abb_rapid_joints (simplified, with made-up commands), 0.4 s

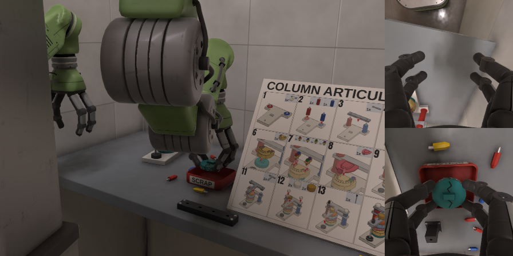R joints -3 -21 62 72 121 146 54, 452 -176 54, 0 0 -100, 32 95 0, 39, tips 19 -27 146, 18 28 146, -18 28 146, -18 -28 146. L joints -2 -42 88 71 110 160 13, 404 187 126, 0 0 -100, 14 99 0, 74, tips 18 45 147, 18 -45 146, -18 -45 147, -18 46 147. Torso joints 751. Base. Camera -383 -356 364, 93 26 -25, 27 -96 1
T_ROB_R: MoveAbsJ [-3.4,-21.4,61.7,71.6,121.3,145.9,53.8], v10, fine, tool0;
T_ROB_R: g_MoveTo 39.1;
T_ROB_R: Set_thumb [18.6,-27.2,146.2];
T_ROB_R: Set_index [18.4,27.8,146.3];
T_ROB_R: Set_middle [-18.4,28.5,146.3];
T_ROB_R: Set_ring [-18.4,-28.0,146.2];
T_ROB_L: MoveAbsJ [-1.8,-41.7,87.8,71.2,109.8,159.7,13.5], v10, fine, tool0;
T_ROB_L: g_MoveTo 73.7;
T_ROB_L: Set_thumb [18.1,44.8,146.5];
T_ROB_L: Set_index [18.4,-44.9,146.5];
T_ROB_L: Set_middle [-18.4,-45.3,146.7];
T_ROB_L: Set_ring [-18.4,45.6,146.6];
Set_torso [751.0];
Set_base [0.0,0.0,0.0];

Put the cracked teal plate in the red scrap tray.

T_ROB_R: MoveAbsJ [-3.1,-20.2,57.0,71.7,127.1,138.5,58.2], v80, fine, tool0;
T_ROB_R: g_MoveTo 24.2;
T_ROB_R: Set_thumb [18.1,-18.1,144.1];
T_ROB_R: Set_index [18.4,16.2,143.4];
T_ROB_R: Set_middle [-18.4,15.9,143.3];
T_ROB_R: Set_ring [-18.4,-16.7,143.5];
T_ROB_L: MoveAbsJ [-1.8,-41.7,87.6,71.3,109.9,159.6,13.6], v10, fine, tool0;
T_ROB_L: g_MoveTo 73.9;
T_ROB_L: Set_index [18.4,-45.2,146.5];
T_ROB_L: Set_middle [-18.4,-45.0,146.7];
T_ROB_L: Set_ring [-18.4,45.2,146.6];
Set_base [0.2,0.0,0.0];
